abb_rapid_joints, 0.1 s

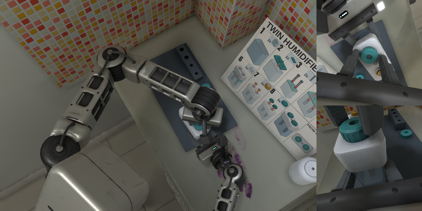R joints 46 -8 -57 50 -80 55 -79, 437 225 61, -17 91 -38, 98 18 0, 51. L joints 75 51 -74 105 -98 97 -71, 437 225 151, 0 0 -100, -83 56 0, 44. Torso joints 470. Base. Camera 258 -7 1108, 8 34 -94, 93 -36 -5
T_ROB_R: MoveAbsJ [46.2,-7.7,-57.3,50.4,-80.3,54.7,-79.4], vmax, fine, tool0;
T_ROB_R: g_MoveTo 51.4;
T_ROB_L: MoveAbsJ [75.3,50.7,-73.8,105.2,-97.9,97.0,-71.0], vmax, fine, tool0;
T_ROB_L: g_MoveTo 43.8;
Set_torso [469.8];
Set_base [0.0,0.0,0.0];

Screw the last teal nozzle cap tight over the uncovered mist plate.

T_ROB_R: MoveAbsJ [46.2,-7.7,-57.3,50.4,-80.3,54.8,-79.4], vmax, fine, tool0;
T_ROB_R: g_MoveTo 41.4;
T_ROB_L: MoveAbsJ [74.3,50.5,-72.5,105.1,-98.3,97.8,-43.6], vmax, fine, tool0;
